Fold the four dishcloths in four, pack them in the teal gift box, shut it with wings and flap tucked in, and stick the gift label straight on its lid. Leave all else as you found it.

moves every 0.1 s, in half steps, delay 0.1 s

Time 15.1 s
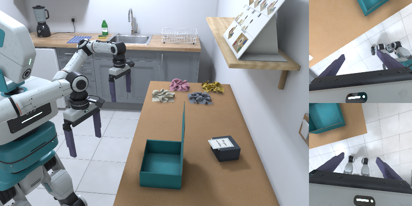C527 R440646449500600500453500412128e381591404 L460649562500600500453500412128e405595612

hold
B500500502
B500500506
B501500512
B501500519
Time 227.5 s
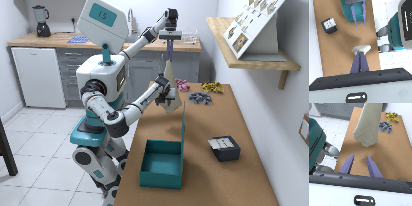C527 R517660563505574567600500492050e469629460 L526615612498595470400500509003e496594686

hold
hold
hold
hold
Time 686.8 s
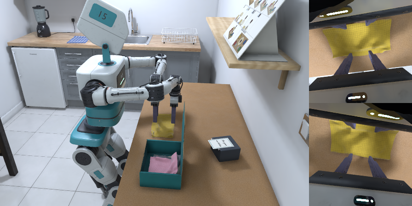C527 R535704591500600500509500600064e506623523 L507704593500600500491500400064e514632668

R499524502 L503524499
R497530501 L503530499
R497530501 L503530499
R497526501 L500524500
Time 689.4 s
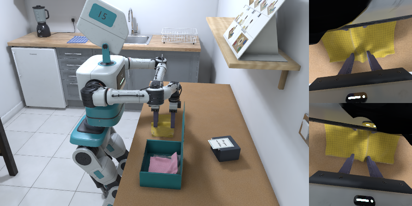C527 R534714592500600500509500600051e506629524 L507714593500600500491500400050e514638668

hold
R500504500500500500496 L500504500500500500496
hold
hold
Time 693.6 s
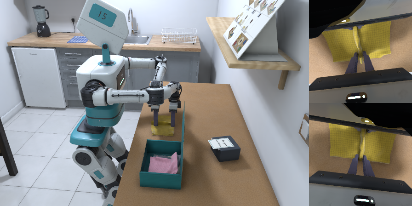C527 R534714592500600500509500600019e506629524 L507714593501600500491500400019e514637667

hold
L500506500500500500500
hold
R498506499500500500495
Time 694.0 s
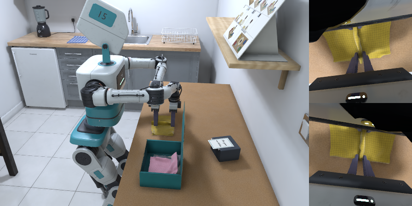C527 R534714592500600500509500600019e506629524 L507714593500600500491500400018e514637667

hold
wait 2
R500506500
hold
R500506500499500502496
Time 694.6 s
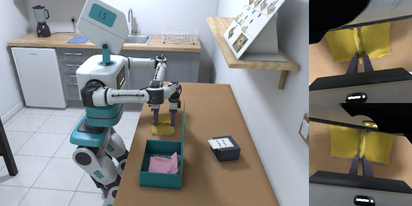C527 R534714592500600500509500600014e506629524 L507714593500600500491500400018e514637668

hold
hold
hold
R500506500500498500497
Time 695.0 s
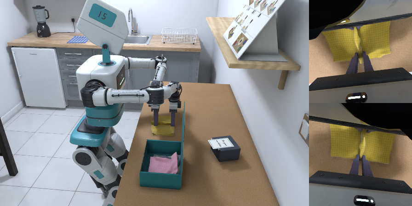C527 R534714592500600500509500600011e506629524 L507714593500600500491500400018e514637668

R500506500500498500504
R501506498500500500500
hold
R501504498500500500490
hold
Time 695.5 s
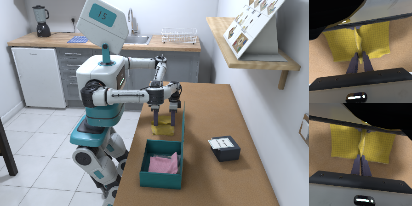C527 R534714592500600500509500600007e506629524 L507714593500600500491500400018e514637668

hold
hold
hold
hold
R501502498
hold
hold
L500506500500500500497
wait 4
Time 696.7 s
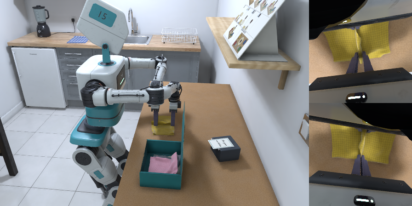C527 R534714591500600500509500600004e506629524 L507714593501600500491500400016e514637667

hold
L499506502501500503497
hold
L499506502500500500500
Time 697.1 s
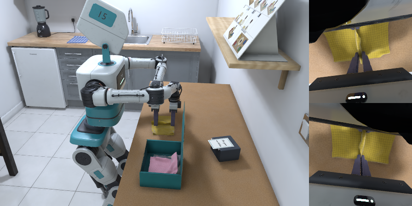C527 R534714591500600500509500600004e506629524 L507714593500600500491500400015e514637667

hold
L499506502500500500496
L499506502502500501505
hold
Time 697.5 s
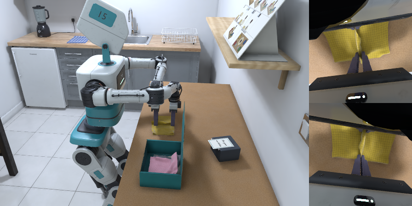C527 R534714591500600500509500600004e506629524 L507714593501600499491500400013e514637668

hold
hold
L498506503499500502492
hold
L498504503502500501504
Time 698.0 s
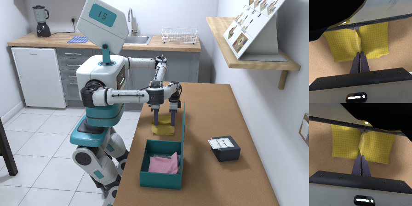C527 R534714591500600500509500600004e506629524 L507714593500600499491499400004e514637668

hold
L498504503502500501495
hold
hold
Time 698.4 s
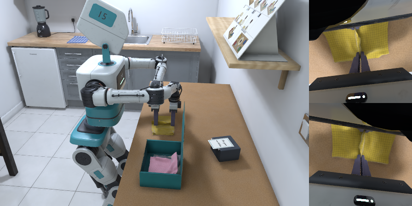C527 R534714591500600500509500600004e506629524 L507714593501600499491499400006e514637668

hold
hold
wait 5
R500496500500498500500 L499496502502498501500
R500486500 L499488502502496501500
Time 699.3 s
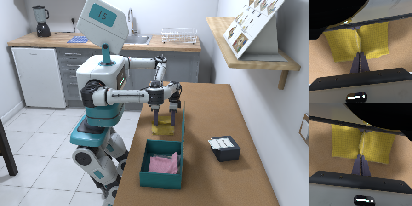C527 R534714591500600500509500600004e506629524 L507714593501600500491500400004e514637668

R502476501500498500500 L499478502
R502470501 L499470502
R502468501 L498468499
R500468500e498476499 L498468499
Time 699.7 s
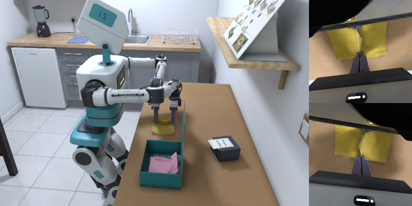C527 R534709591500600500507500600004e506627523 L507709593500600500493500400004e514635668

R500470500 L498468499
R500472500 L500470500
R500478500 L499478502
R503484499 L500486500
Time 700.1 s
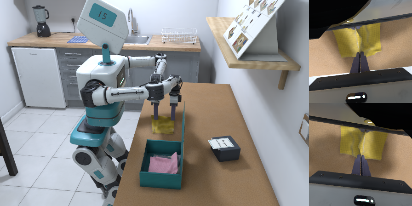C527 R534702591500600500507500600004e506622523 L507702593500600500493500400004e514631668

R501492498 L500492500
hold
hold
hold
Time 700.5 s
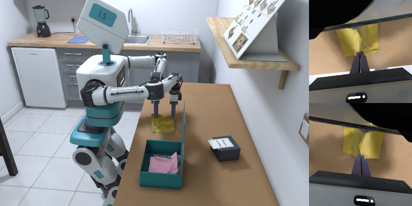C527 R534700591500600500507500600004e506621523 L507700593500600500493500400004e514630668

R503484499 L500484500
R501464498 L501464498500502500500
R502448497500502500500 L500448496
R502440492500504500500 L502440497500504500500
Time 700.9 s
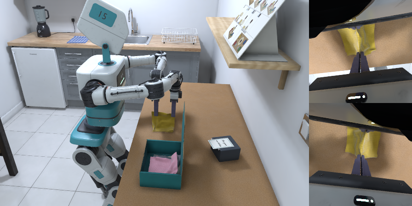C527 R534695591500600500507500600004e506620522 L508695593500600500492500400004e514628668

R504436490500506500500e493462493 L502436497499506502500
R504436490500506500500 L502436497499506502500
R504444490498506499500 L503444495500506500500
R503454488500506500500 L501454494500506500500
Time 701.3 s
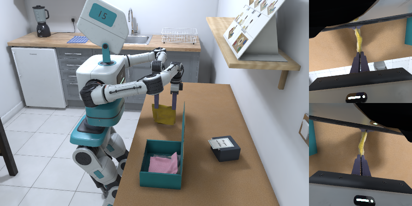C527 R535681589500600500512500599004e504612521 L508681592500600499488499401004e514622667

R502464485500508500500 L501464494502508501500
R503470483500510500500 L502472492502510501500
R503474480498512499500 L504474490500512500500
R501476475500514500500 L503476488500514500500
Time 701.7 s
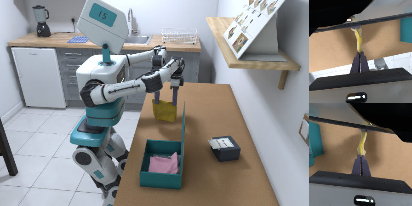C527 R535673586500600500518500598004e503609518 L509673590500600500482500402004e514617665

R500476469500518500500 L503476488500518500500
R499478467500520500500e489480472 L502476485500520500500
R498478466500522500500 L503478483500522500500
R498478461498524499500 L504480482500522500500
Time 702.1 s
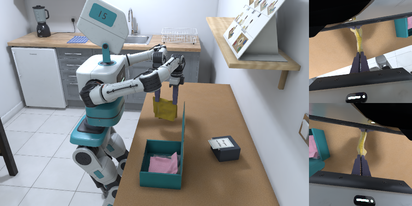C527 R535668579500600500532500595004e501605513 L509668587500600500468500405004e514615662

R496480460500524500500 L505480480500524500500
R497482458500524500500 L507480481500526500500e499484478
R496482457500526500500 L507480481500526500500e495472481
R494482456497528501500 L506482478500526500500e494470482
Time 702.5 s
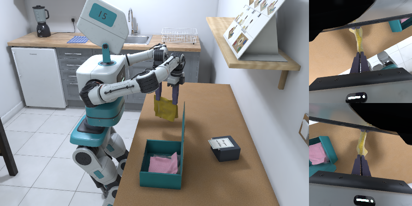C527 R534664570500600501549499587004e498603505 L511664583500600500451500413004e514613657

R494484456497526501500 L506484478500526500500e496480479
R495484459500526500500 L508486479500526500500e499490478
R494486461500526500500 L508486479500526500500
R492486460500526500500 L508486479500526500500
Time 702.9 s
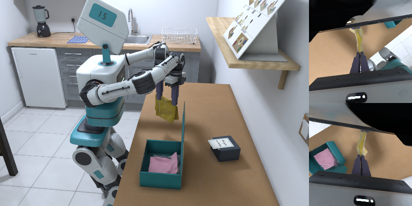C527 R533660561500600500565500576004e495601498 L512660578500600500435500424004e514608653

R492488463500524500500 L508488479500524500500
R493490465500522500500e482488475 L508490479500522500500e495488481
R494492468499520502500 L507492481500522500500e492474486
R493492470499520502500 L508492484498520499500
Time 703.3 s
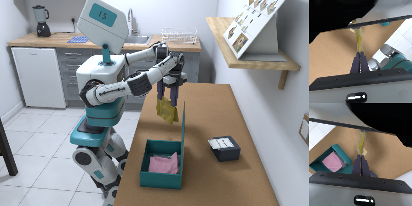C527 R531658553500600501578500563004e491599491 L514658574499600500422500437004e514607647

R492494474498518499500 L507492485498516499500
R494496480498514499500 L506494487500514500500
R496496483500512500500 L505496489500512500500
R498498487500510500500 L502498492500510500500
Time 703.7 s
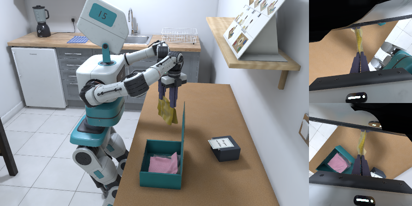C527 R530656548500600500585500553004e488598487 L516656571500600500415500447004e513604645

R500498493 L502500497
hold
R500500500 L500500500
L500500500
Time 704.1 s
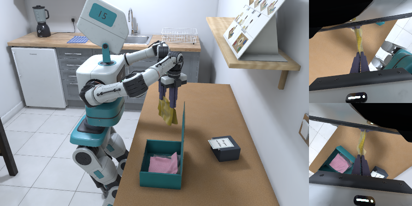C527 R530656547500600500587500550004e487598485 L516656570500600500413500450004e513605643

hold
hold
B500500498
B499500490
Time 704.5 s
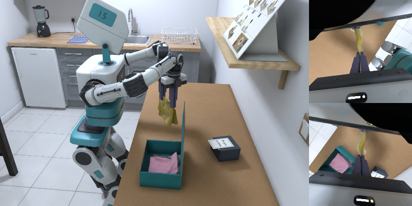C527 R530656547500600500587500550004e487598485 L516656570500600500413500450004e513605643

B497500477
B495500464
R498500496 B494500453
L499500497 B492500443
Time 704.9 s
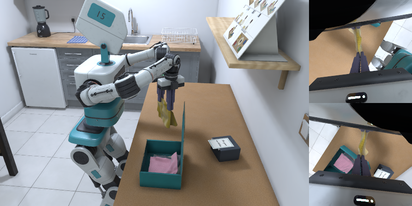C527 R524656538500600500590500543004e479598482 L513656562500600500410499457004e515605637

B491501435
B491501429
B491501426
B491501425
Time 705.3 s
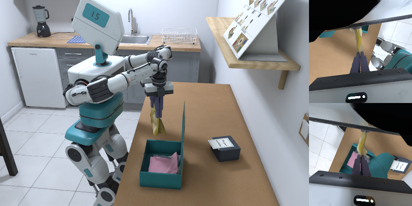C527 R508656519500600500597499524004e454598473 L502656545500600500403500476004e519605619

B491501427
B491500432
B492500439
B493500447
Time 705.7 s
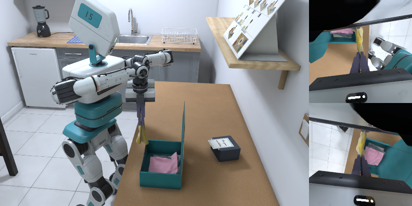C527 R488656502501600500600499502004e424598469 L487656529500600500400500498004e520605597

B494500457
B496500469
B498500483
R503500502 L503500502
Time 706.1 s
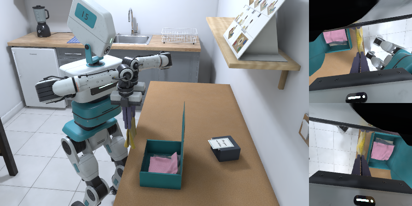C527 R475656495501600500600499490004e405598471 L477656522500600500400500510004e518605584

hold
hold
hold
hold
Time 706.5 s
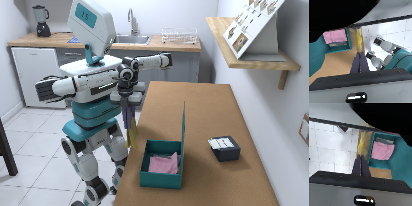C527 R475656496500600500600500490004e405598471 L478656522500600500400500510004e518605584

hold
hold
hold
hold
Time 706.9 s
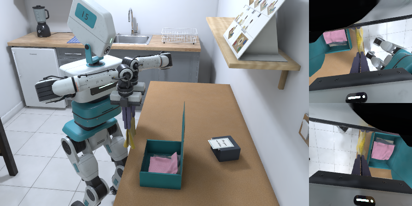C527 R475656496500600500600500490004e404598471 L478656522500600500400500510004e518605584

hold
hold
hold
hold
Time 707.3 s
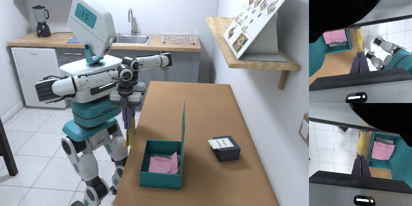C527 R475656496500600500600500490004e404598471 L478656522500600500400500510004e518605584

hold
hold
hold
hold
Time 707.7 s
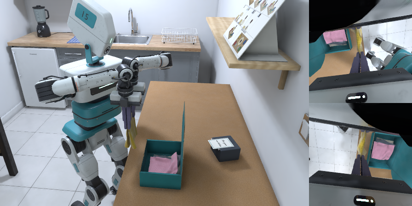C527 R475656496500600500599500490004e404598471 L478656522500600500400500510004e518605584

hold
hold
hold
hold
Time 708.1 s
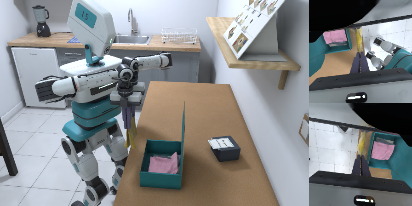C527 R475656496500600500599500490004e404598471 L478656522500600500400500510004e518605584

hold
hold
hold
hold
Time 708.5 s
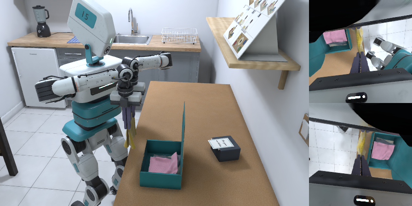C527 R475656496500600500599500490004e404598471 L478656522500600500400500510004e518605584

hold
hold
hold
hold
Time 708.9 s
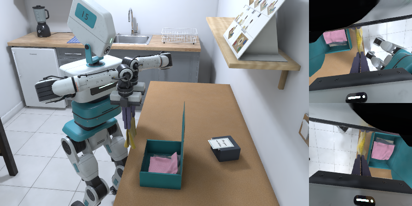C527 R475656496500600500600500490004e404598471 L478656522500600500400500510004e518605584

R499508490 L499508490
R499518478 L499518478
R500526469 L500526469501500498500
R500530465500498500500 L502528466
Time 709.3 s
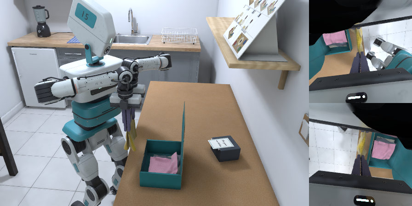C527 R475658493500600500600500490004e404599470 L478659519500600500400500510004e517606582

R501532463 L501530463
R504532463 L501532463498500499500
R506532464 L505532465
R505530468499500497500 L505530468498500499500
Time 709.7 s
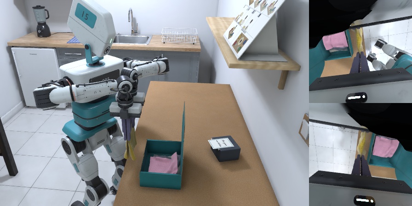C527 R476665485500600500600500491004e403604468 L478665511501600501400500510004e514609577

R506526475 L506528475
R509522482 L509522482499500497500
R515518488499502497500 L515516488
R519514493e508500502 L518514494499500497500
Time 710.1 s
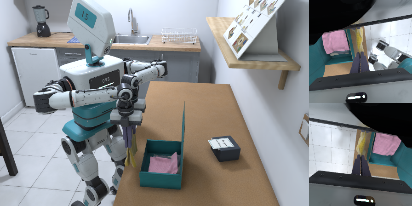C527 R477671480501600500600499491004e402607467 L480671506502600500400502509004e511612573

R524510496499500494500 L525510497499500494500
R531508495 L531508495499500494500
R536508494499500494500 L536508494499500494500
R541508495500500493500 L541508495500500493500
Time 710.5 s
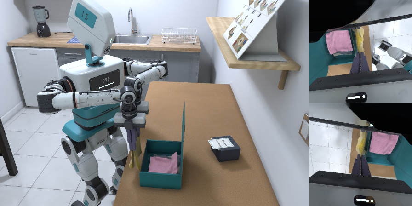C527 R483673478504600500599495491004e405608467 L486673505505600499401505509004e512614574

R541508495499500490500 L543508496499500490500
R541508495499500490500 L543508496499500490500e505494508
R543510496498500492500 L541510495500500493500e502494504
R543512496498500492500 L541510495500500493500
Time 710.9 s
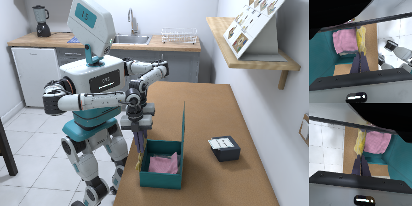C527 R492675477511599499599489491004e410610468 L495675504511599499401511509004e513614575

R541516495499500490500 L540516496499500490500
R540520496500502488500 L540522496499500490500
R540526496498502487500 L540526496497500489500
R541528495497500489500e514512504 L542528497498500487500
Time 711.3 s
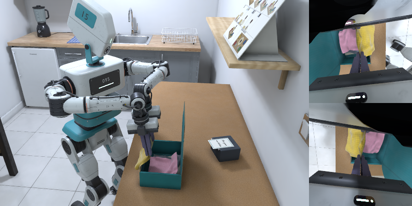C527 R501679477518598499598482491004e414613470 L504679503518598499402518509004e514614575

R540530496497500489500e516512505 L540530496500500488500
R537528497498500487500 L537528497499500490500
R533528497500500488500 L533528497497500489500
R531526495500500488500 L530524497498500487500
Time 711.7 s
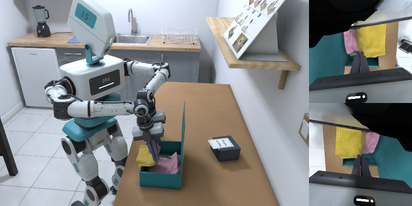C527 R510686476526597498596474491004e417616470 L512686502526597498404526509004e516617576

R528526496497500489500 L528524496500500488500
R525526497497500489500 L525522497499500490500
R524524499499500490500 L524522499498500492500
R524524499500500493500 L524522499498500492500
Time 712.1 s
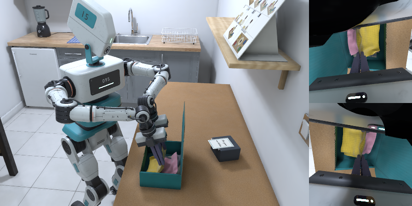C527 R516691475533594497594467492004e419621470 L518691502533594497406534508004e516619576

R524524499500500496500 L524524499
R523526497499500497500 L523524497499500497500
R521526496499500497500 L523524497
R520526498499502497500 L520522498499500497500
